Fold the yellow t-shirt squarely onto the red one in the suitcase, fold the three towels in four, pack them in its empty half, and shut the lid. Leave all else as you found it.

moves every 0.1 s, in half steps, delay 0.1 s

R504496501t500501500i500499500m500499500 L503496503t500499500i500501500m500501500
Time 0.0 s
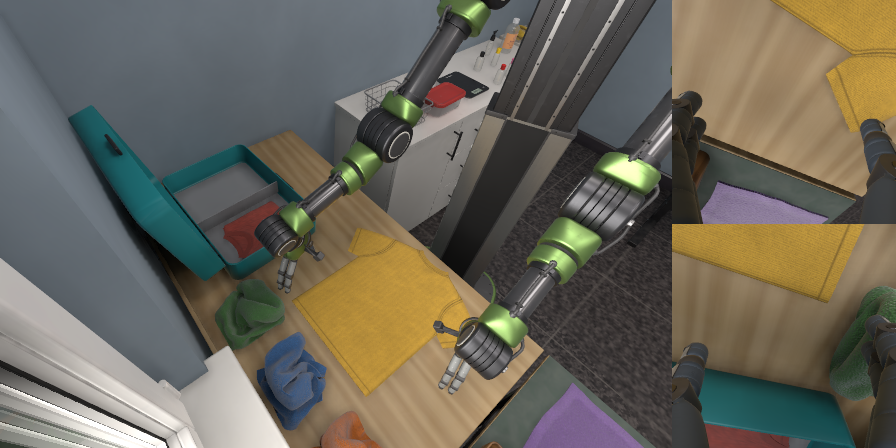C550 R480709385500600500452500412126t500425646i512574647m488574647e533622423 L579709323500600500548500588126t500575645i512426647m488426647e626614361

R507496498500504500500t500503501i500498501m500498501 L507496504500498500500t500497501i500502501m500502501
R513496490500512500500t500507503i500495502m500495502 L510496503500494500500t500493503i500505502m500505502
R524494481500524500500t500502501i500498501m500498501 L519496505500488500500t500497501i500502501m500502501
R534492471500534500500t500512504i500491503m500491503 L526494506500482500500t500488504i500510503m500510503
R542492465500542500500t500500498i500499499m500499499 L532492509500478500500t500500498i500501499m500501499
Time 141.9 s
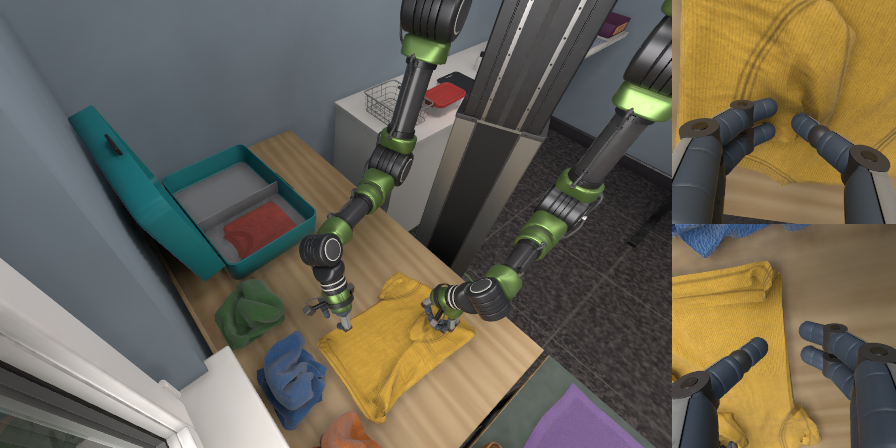C550 R506713349500600500445500583026t500478646i512521647m488521647e543656437 L576727356500600500427500569012t500515645i512486647m488486647e651658403

L475500531
L475498531
L477498533
L478494531t500501500i500499500m500499500
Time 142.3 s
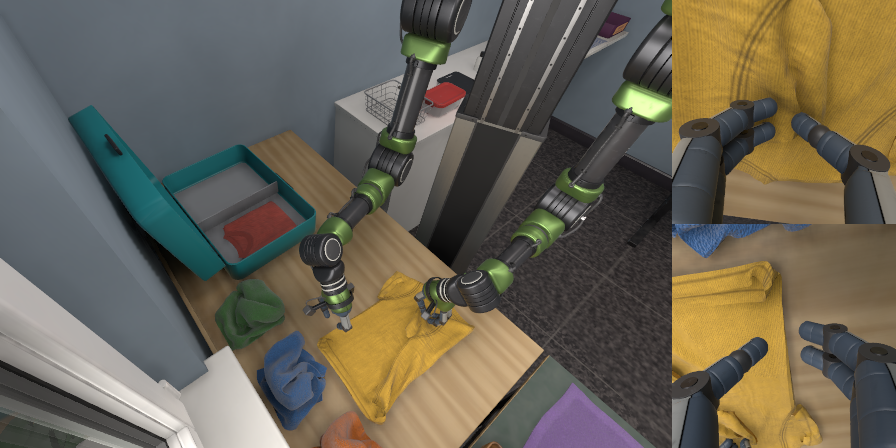C550 R506713349500600500445500583026t500478646i512521647m488521647e543656437 L572727361500600500427500569012t500515645i512486647m488486647e651658403

L479490530
L481484528500498500500t500502500i500498500m500498500
L485478527500496500500
L486474528t500502500i500498500m500498500
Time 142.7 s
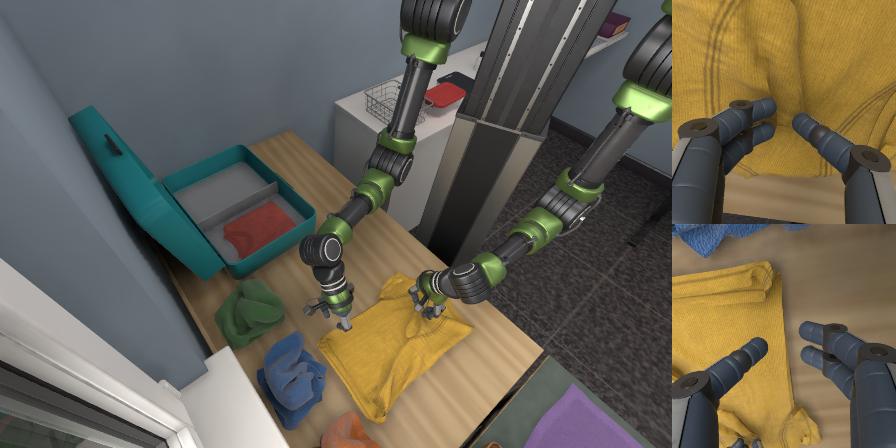C550 R506713349500600500445500583026t500478646i512521647m488521647e543656437 L568726365500600500427500568014t500516645i512485647m488485647e651658403

L488474526500496500500
L488474526499496502500t500502500i500498500m500498500
L488478529500494500500
L486480531500492500500t500502500i500498500m500498500
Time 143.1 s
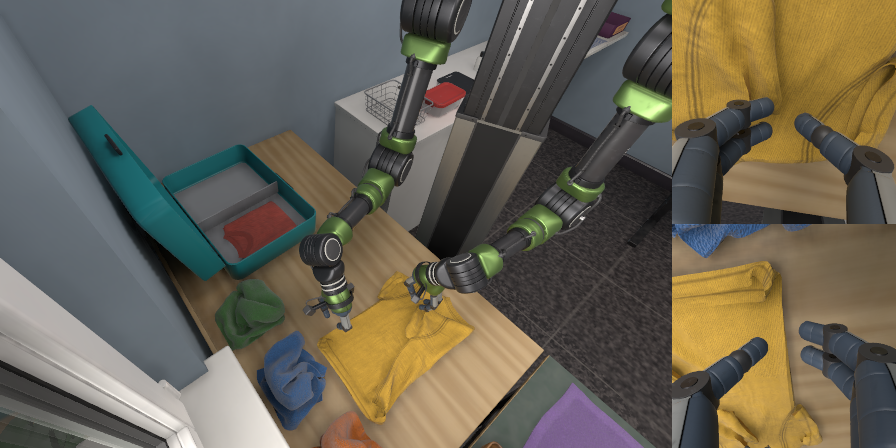C550 R506713349500600500445500583026t500478646i512521647m488521647e543656437 L566722369500600500425500567018t500518645i512483647m488483647e652658404

L485484535500492500500
L485486535502492501500t500502500i500498500m500498500
L484488536502492501500
L485488535500492500500t500502500i500498500m500498500
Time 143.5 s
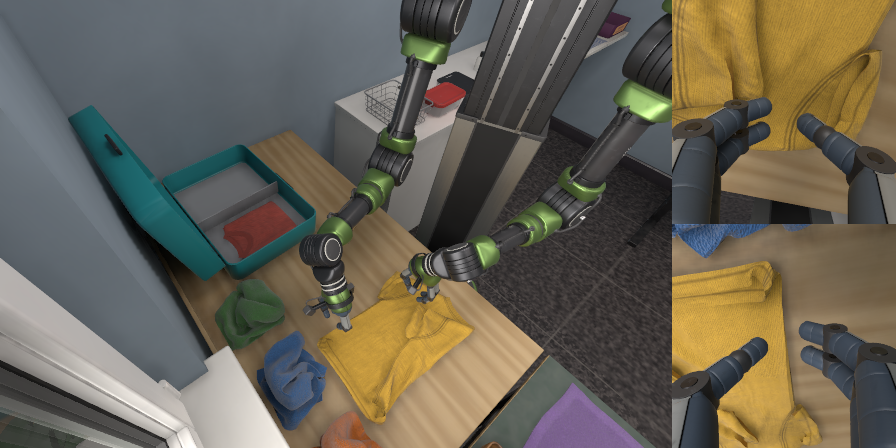C550 R506713349500600500445500583026t500478646i512521647m488521647e543656437 L564719374500600500423500563022t500520645i512481647m488481647e653658405

L485488535500492500500
L485488532499492502500
L488490529500492500500
L489492525
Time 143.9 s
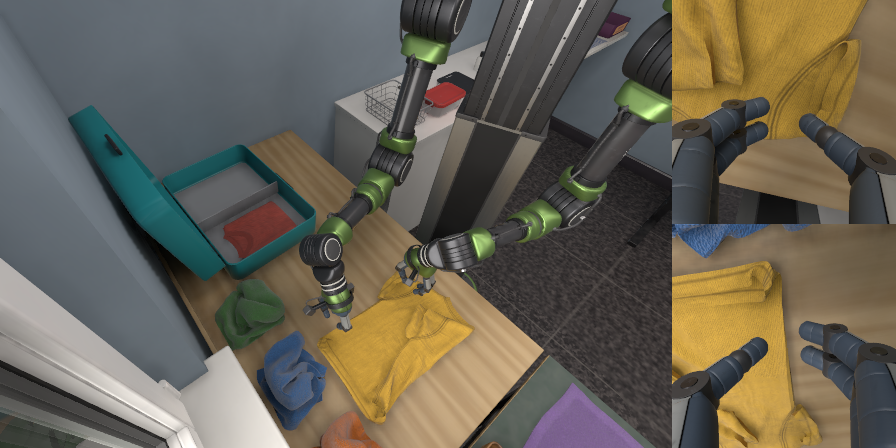C550 R506713349500600500445500583026t500478646i512521647m488521647e543656437 L561718380500600500420500560025t500522646i512480647m488479647e654658405

L494494516500496500500
L496496510
hold
hold
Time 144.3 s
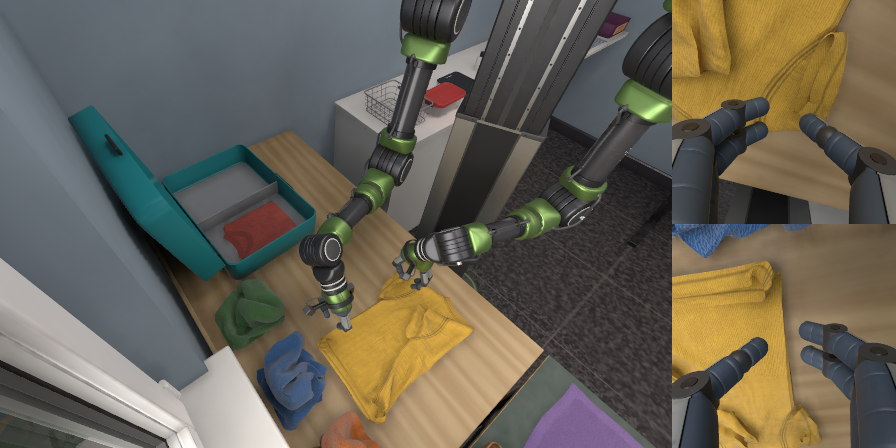C550 R506713349500600500445500583026t500478646i512521647m488521647e543656437 L560717382500600500419500558025t500522646i512479647m488479647e654658405

hold
R500504497 L500502506
R500510494502502501500 L499508510500502500500t500501500i500499500m500499500
R498518487 L498514517498502499500
R497524482 L499518523497502497500
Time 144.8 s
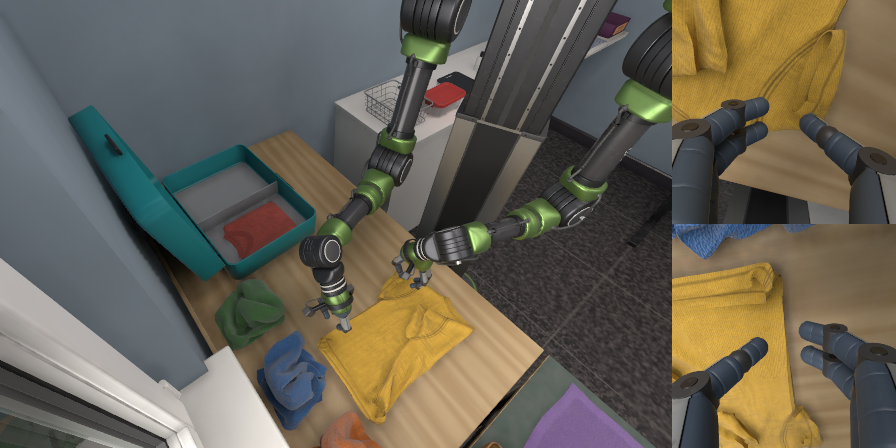C550 R506715348500600500445499584026t500478646i512521647m488521647e542656436 L559718383500600500419500558026t500522646i512479647m488479647e654658405

R496528478502502501500 L498520527497502497500t500501500i500499500
R497530476i500501500 L498520527497504497500t500501500m500499500
R496530475502504501500 L498520527497504497500
R497530476 L498520527498504496500t500501500i500499500
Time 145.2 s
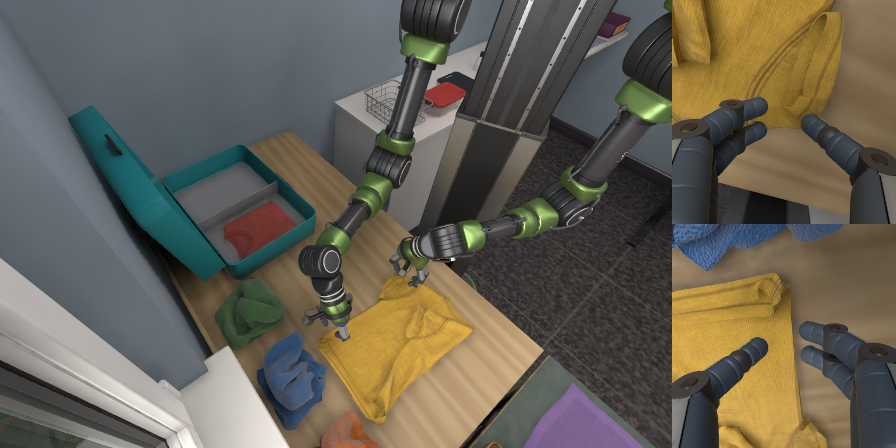C550 R505720344499600501446498584027t500478646i512521647m488521647e540654432 L559721387502600498420503560028t500523646i512478647m488478647e654658405

R496532478 L498522527498502496500
R497532479500502500500 L496524526
R498534485 L497530519498502499500
R499534492 L499534510
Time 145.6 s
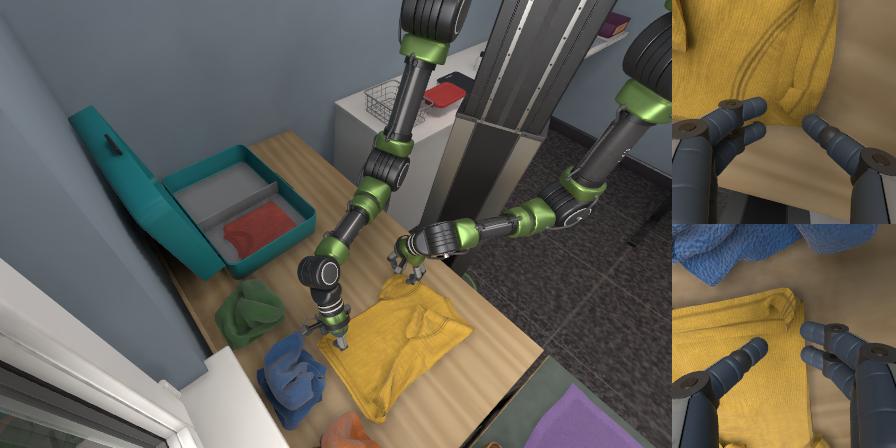C550 R504725341499600502447498585027t500478646i512522647m488521647e538653428 L558725391504600497421505561029t500524646i512477647m488478647e653658405

R501530498 L502532504
R502526501 L503526503
L502516501
Rt500499500
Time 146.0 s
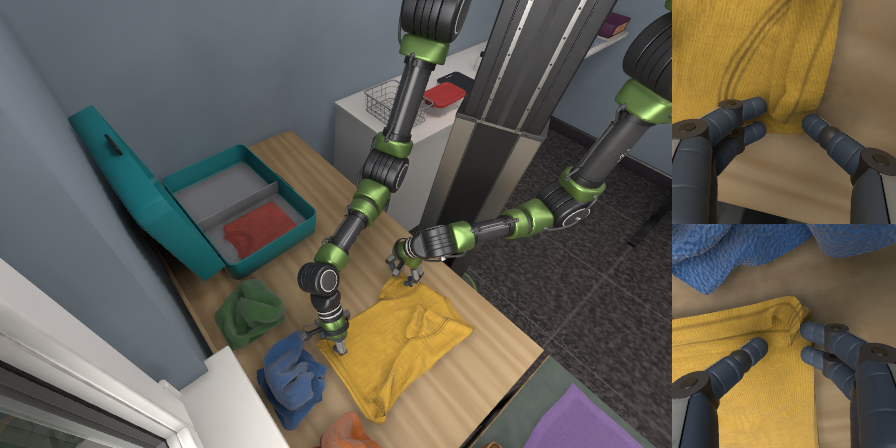C550 R504729340499600502448498585026t500478646i512522647m488521647e538652427 L558729391504600497421505561028t500523645i512477647m488478647e652658405

R500504503
R500504503
Lt500502501
hold
R502504501t500502499i500498499m500498499 L506504500t500499500i500503499m500503499
R504504498t500508497i500494498m500493498 L507504498t500494498i500507498m500507498
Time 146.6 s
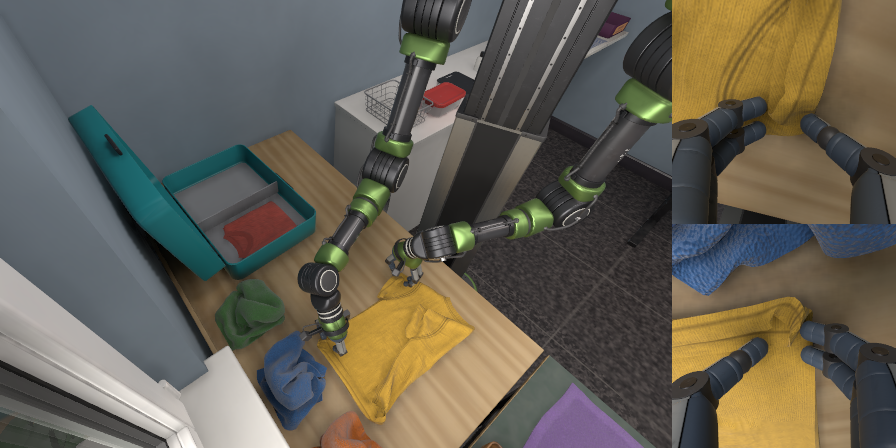C550 R504729340499600501448499585026t500478645i512521646m488521647e538652427 L558729392503600497421504561028t500523645i512478647m488478647e652658404

R505504494t500517494i500486496m500486496 L510504495t500485495i500514496m500514496
R507502492t500526488i500479492m500479492 L511504494t500475489i500520492m500520492
R507500492t500527485i500477490m500478490 L510502495t500472486i500523490m500523490
R508498494t500519490i500483493m500483493 L508498497t500480489i500518492m500518492
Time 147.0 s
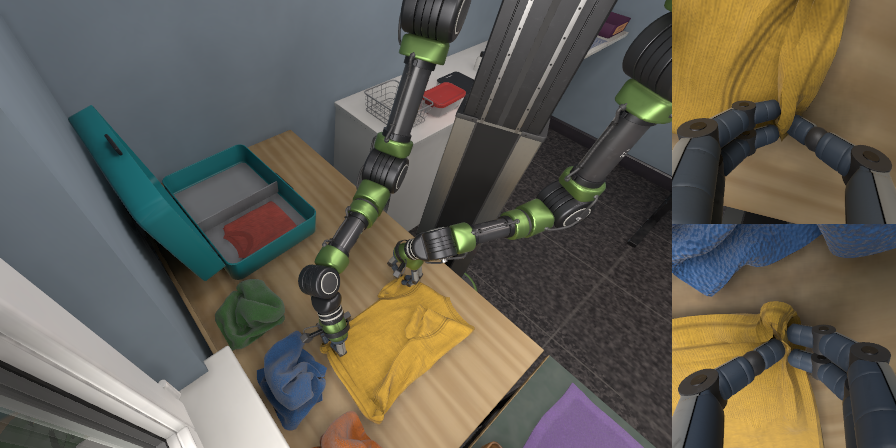C550 R505730339499600502448498585000t500495639i512509642m488507642e538652426 L559730391504600497421505561000t500505639i512492642m488492642e653658405

R508498494t500517491i500483493m500485494 L508498497t500483491i500516493m500516493
R508498494t500517491 L507498495i500516494
R507498492t500519490i500482492m500484493 L507498495i500516493m500516492
R507498492t500519489m500484492 L507500495t500482490i500517493m500517492
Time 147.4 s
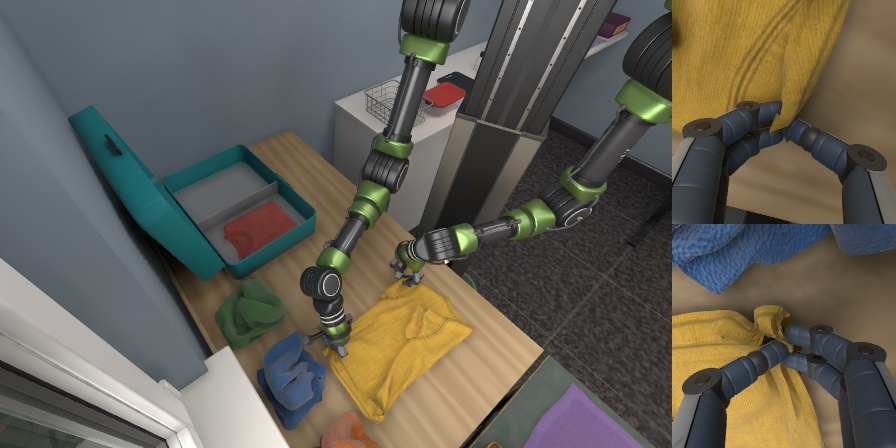C550 R506730338499600502448498585000t500495640i512509643m488506643e538652425 L560730390504600497421505561000t500505639i512493643m488493643e653658405

R507498492i500481491 L507500495i500518492m500518492
R507498492t500520488i500480491m500483491 L508500497t500481489
Li500518491m500518491
Lt500479488m500518490
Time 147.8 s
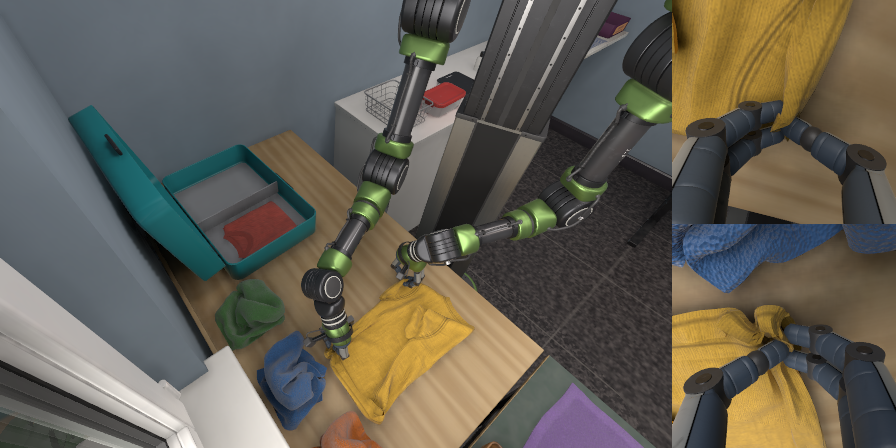C550 R506730337499600502448498585000t500495640i512508644m488506643e538651424 L561730389504600497421505561000t500506640i512494643m488494644e654658405

Ri500480490m500482491 L503500500
hold
Li500519491m500519490
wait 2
R499492504 L500490503t500479487i500519490
R498484506 L500480506503500503500
R495476509497500500500 L500470506503500505500
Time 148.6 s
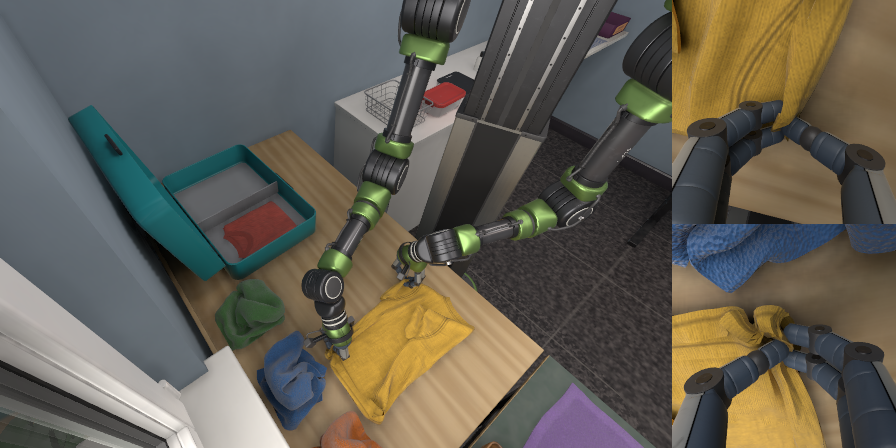C550 R506729337499600502448498585000t500495640i512508644m488506643e538652424 L561729389504600497421505561000t500506640i512494644m488494644e654658405

R495472509 L502464504506500508500
R498470506500502500500 L504462498508500509500
R500470500502502501500 L509460492511500509500
R505472494505502504500 L513462485511500509500
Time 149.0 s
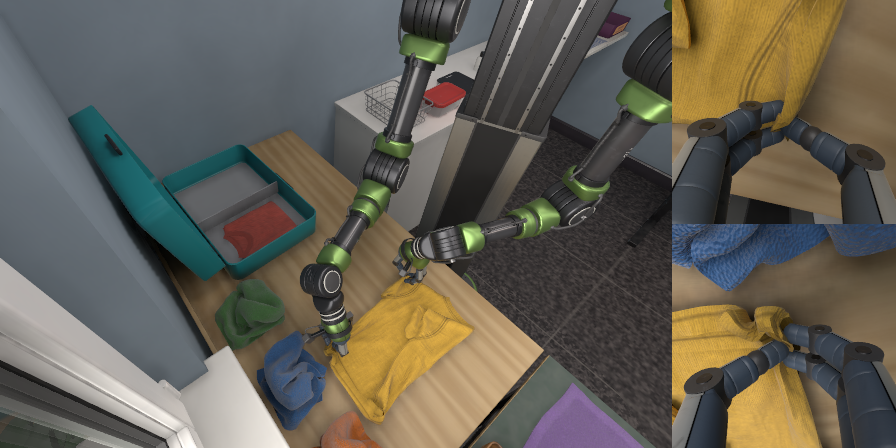C550 R505725338499600501448499585000t500495640i512508644m488505643e538652426 L561724389500600501421499561000t500506640i512494644m488494644e657658406

R511476488508502507500 L520464477512500511500
R515478483509502508500 L522470472514500512500
R516482482511502509500 L526474470518500513500
R517486480512502511500 L528478466519500514500
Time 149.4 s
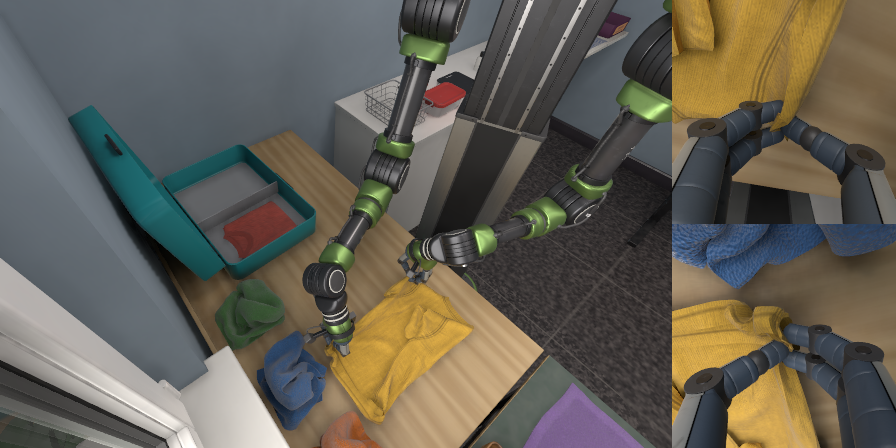C550 R507722336496600505449494586000t500495640i512508644m488505643e539652424 L564719386494600508421491561000t500506640i512494644m488494644e659658408

R518490479514502512500 L530484465522500517500
R520494477515502510500 L532490464521500518500
R520498477514502512500 L533496462523500520500
R520502477514502512500 L533502462523500520500
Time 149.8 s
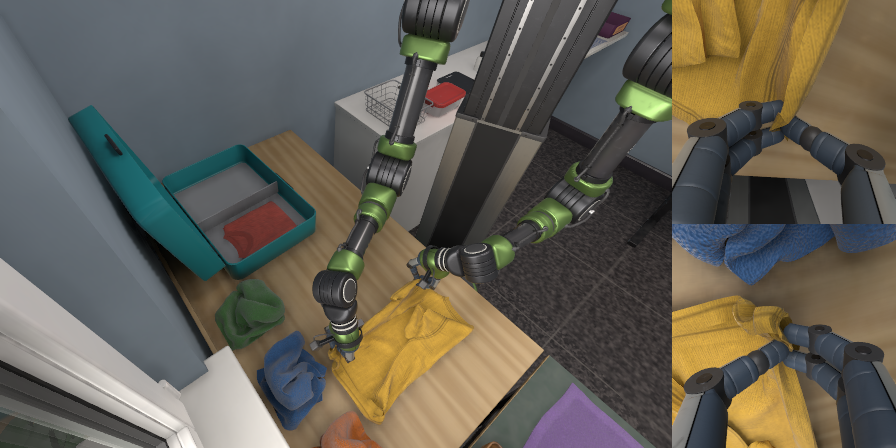C550 R509720332490599512451485586000t500495640i512508644m488505643e539650419 L568716380485597519423476559000t500506640i512494644m488494644e660658410

R518504479514502512500t500521488 L533508462524500518500
R518508479514502512500 L529514464524500518500
R518510479515502513500t500521487 L528520466524500518500
R517514480515502513500i500479489m500481490 L526526470524500518500
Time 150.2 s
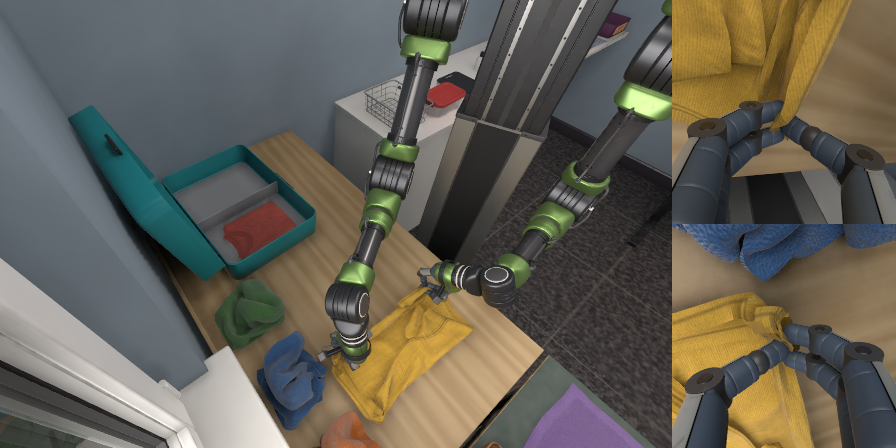C550 R512721329484597520453475584000t500496640i512509645m488506644e540647412 L572717375475591532426461555000t500506640i512494644m488494644e657658409

R516512482515502513500 L525528471522500517500
R513512485512502511500 L521528476519500514500
R512510489508502509500 L516524482516500512500
L511516491
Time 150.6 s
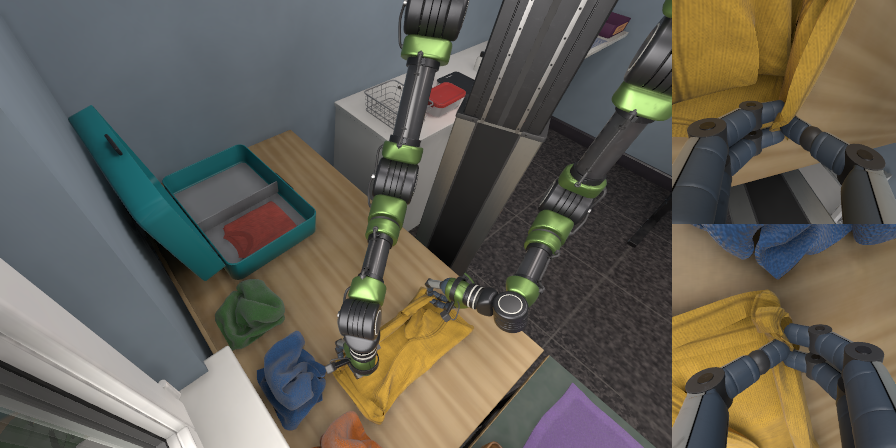C550 R514724326478593528456465583000t500496640i512509645m488506644e541643405 L576722370466584543430447549000t500506640i512494644m488494644e653658406

R504504498t500521487 L505508497
hold
R502498501500500500500
hold
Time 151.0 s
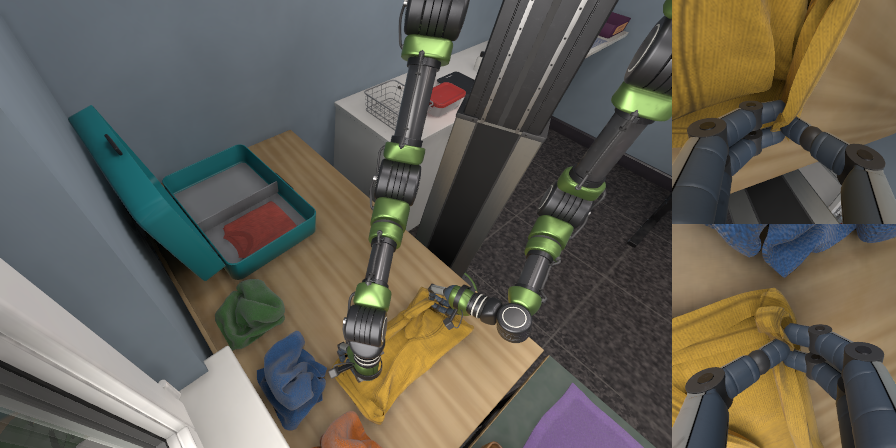C550 R515725325476593529457463582000t500496640i512509645m488506644e541642404 L577723369465582545432444547000t500506640i512494644m488494644e653658404

hold
R497502503502500501500 L502502501
R496504505 L499502502
R496506507503500503500 L499504502
R495508509503500503500 L497504503
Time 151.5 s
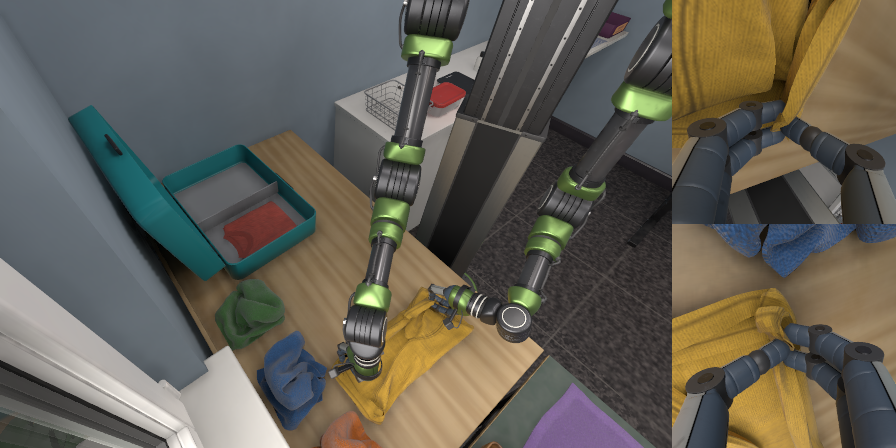C550 R514725326476592530457462582000t500496640i512509645m488506644e541642404 L577724369465582545431444547000t500506640i512494644m488494644e652658404

R494508510505500504500 L497506503
R494508510505500504500 L497506503
R494508510505500504500 L496506502
R496510510505500504500 L496506502
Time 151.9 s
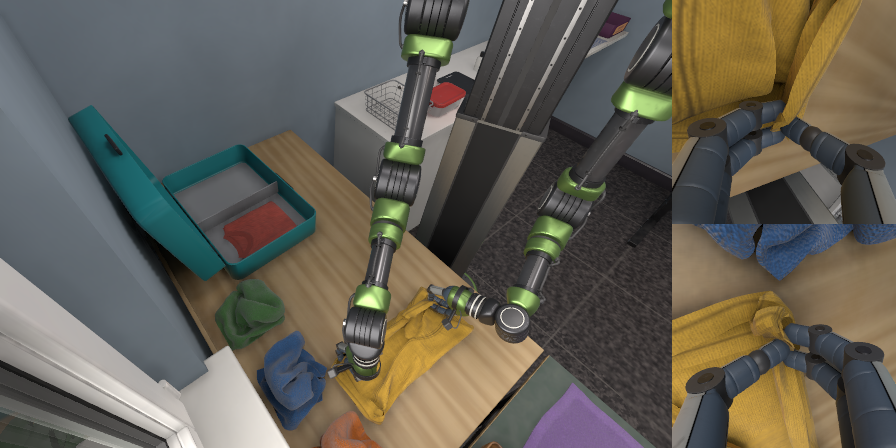C550 R513726327474591532458460581000t500496640i512509645m488506644e541641403 L576725369465582545431444547000t500506640i512494644m488494644e652658404

R496508507505500504500 L496506502
R496508507 L497506503
L499504502
L499502502499500502500
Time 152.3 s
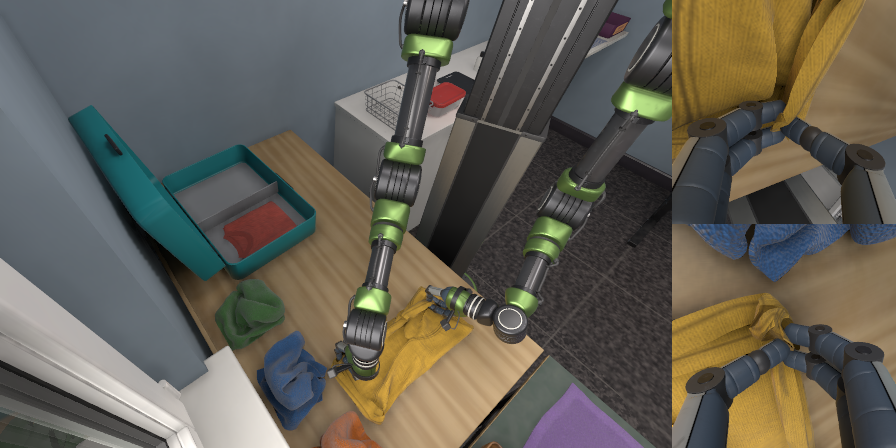C550 R513728328473590534458457580000t500496640i512509645m488505644e541641402 L576726369465582545431444547000t500506640i512494644m488494644e652658403

hold
hold
hold
R500498503497500497500t500520488i500480490m500483491 L502498501497500497500t500479488
R500496503494500495500t500518490i500481491m500484492 L502496501491500492500t500480489i500517491m500517491
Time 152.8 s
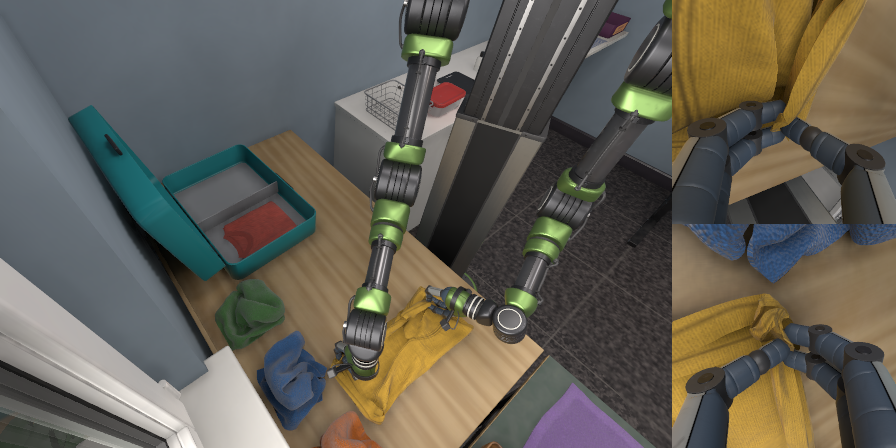C550 R513728328473590534458457580000t500496640i512509645m488505644e541641402 L575726369464582545432444547000t500506640i512494644m488494644e652658403

R500496503488500489500t500512494i500486494m500489495 L502494501482500487500t500486493i500512494m500512494
R502494501482500484500t500498501i500498499m500501500 L502492501476500482500t500501501i500499500m500500499
R503494500476498482500t500489504i500506501m500509502 L502492501472500478500t500510504i500491502m500491502
R503492497473498479500t500486505i500508502m500511503 L501492498469502475500t500513505i500489503m500489503
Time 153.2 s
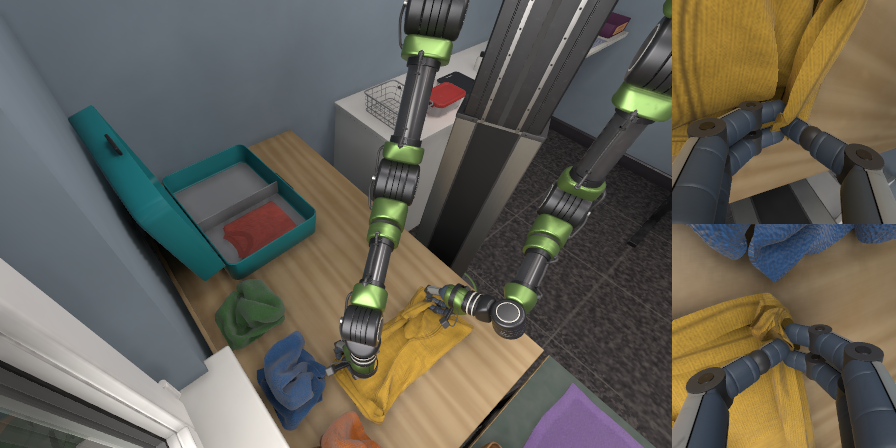C550 R513728328478593528456465583000t500495641i512509645m488507644e540644407 L576725369470588537428454552000t500506641i512492644m488493644e654658406

R504494495473494479500t500484505i500510502m500513503 L504492498466504475500t500516504i500488502m500487502
R505494494474494478500t500491502i500506501m500507501 L504492495466504475500t500508502i500493501m500493501
R508494491476492479500i500504500m500504500 L507492492467504477500t500505500i500496500m500495500
R512494489477494480500i500501500 L509492489470504479500t500501500m500498500
